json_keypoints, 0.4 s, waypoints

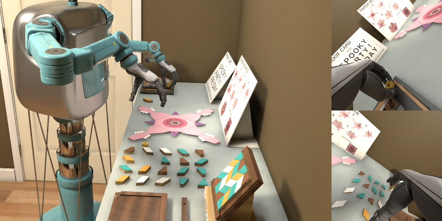R 419 -182 257, 0 0 -100, 100 0 0, 96, tips 15 -12 123, 21 106 124, 4 106 125. L 285 608 55, 0 0 -100, -100 7 0, 21, tips 17 -28 124, 23 -64 125, 6 -64 126. Base. Camera 814 -1369 733, -25 89 -38, 96 27 3
{"right": {"points": [419.4, -181.7, 377.2, 361.4, -181.7, 257.2, 477.4, -181.7, 257.2], "thumb": [15.0, -12.0, 123.1], "index": [21.2, 105.7, 124.2], "middle": [4.1, 106.3, 125.3]}, "left": {"points": [284.3, 607.7, 175.4, 264.2, 609.2, 55.4, 304.9, 606.4, 55.5], "thumb": [16.8, -28.2, 124.3], "index": [23.4, -63.6, 125.3], "middle": [5.5, -64.3, 125.8]}, "base": [0.0, 0.0, 0.000]}

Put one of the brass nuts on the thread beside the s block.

{"right": {"points": [419.5, -181.7, 377.4, 361.5, -181.7, 257.4, 477.5, -181.7, 257.3], "index": [21.2, 105.6, 124.3]}, "left": {"points": [285.2, 608.9, 175.0, 266.4, 593.7, 55.1, 303.9, 622.6, 54.9], "thumb": [16.9, -25.2, 124.3], "index": [23.4, -66.6, 125.3], "middle": [5.5, -68.3, 125.7]}, "base": [0.1, -0.2, 0.000]}
